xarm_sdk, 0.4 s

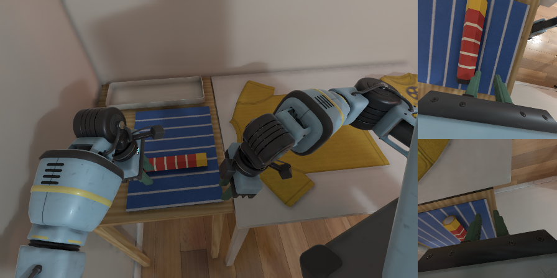R 437 159 76, 11 31 -95, -94 34 0, 26. L 568 315 68, -7 -21 -98, -93 36 0, 30. Base. Camera 237 304 612, 53 -27 -80, -45 -89 0
right.set_servo_cartesian([436.9, 158.8, 75.9, 179.9, 19.1, -110.2])
right.set_gripper_position(204)
left.set_servo_cartesian([568.4, 315.1, 68.0, -179.8, -12.7, -110.9])
left.set_gripper_position(229)
base.move(0.0, 0.0, 0.0)

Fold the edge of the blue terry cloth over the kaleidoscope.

right.set_servo_cartesian([461.5, 185.1, 43.4, 180.0, 19.2, -110.1])
left.set_servo_cartesian([534.8, 352.8, 39.9, -180.0, -1.4, -110.8])
left.set_gripper_position(202)
base.move(0.1, 0.0, 0.0)
